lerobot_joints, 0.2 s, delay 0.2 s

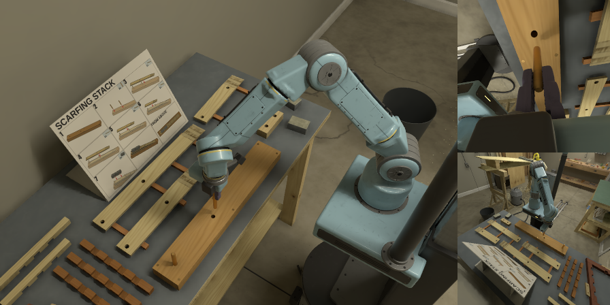R joints -25 36 27 99 -36 59 -45, 439 358 140, 0 0 -100, 100 0 0, 10. Torso joints 530. Base. Camera 27 914 1167, 35 -53 -77, -83 -55 0
{"j1.pos": -25.0, "j2.pos": 35.7, "j3.pos": 26.7, "j4.pos": 98.7, "j5.pos": -36.0, "j6.pos": 59.0, "j7.pos": -45.4, "grip.pos": 15, "t1.pos": 530.3, "forward.pos": 0.0, "left.pos": 0.0, "turn_left.pos": 0.0}

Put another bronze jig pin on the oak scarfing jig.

{"j1.pos": -27.5, "j2.pos": 37.9, "j3.pos": 25.6, "j4.pos": 98.0, "j5.pos": -36.9, "j6.pos": 57.0, "j7.pos": -42.3, "grip.pos": 0, "t1.pos": 530.4, "forward.pos": 0.0, "left.pos": 0.0, "turn_left.pos": 0.0}
